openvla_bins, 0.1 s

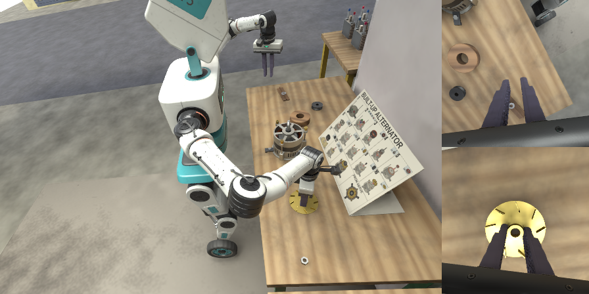R 331 210 948, 16 69 71, -31 72 -62, 29. L 242 -374 1211, 16 69 71, -91 -18 38, 20. Base. Camera 887, -16 -69 -71

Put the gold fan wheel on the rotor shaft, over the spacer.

125 117 122 128 128 128 1 128 128 128 128 128 128 40 128 128 128
